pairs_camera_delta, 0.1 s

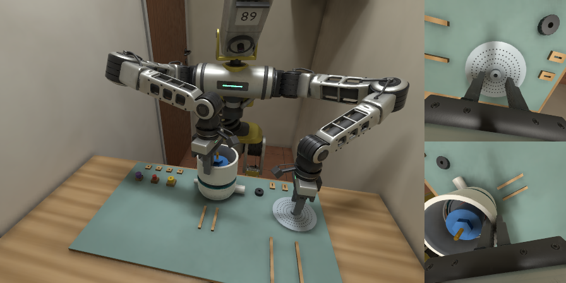R -12 85 672, 0 85 52, -45 47 -76, 7. L 262 196 680, -1 85 53, 20 -52 83, 41. Base. Camera 583, 1 -85 -53

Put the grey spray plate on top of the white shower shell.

R: position x=+0 y=+2 z=+2 rotation rx=+0.1 ry=+0.0 rz=+0.0 grip=-7 | L: position x=+0 y=+6 z=+4 grip=-6 | base forward=+0 left=+0 turn_left=+0.0
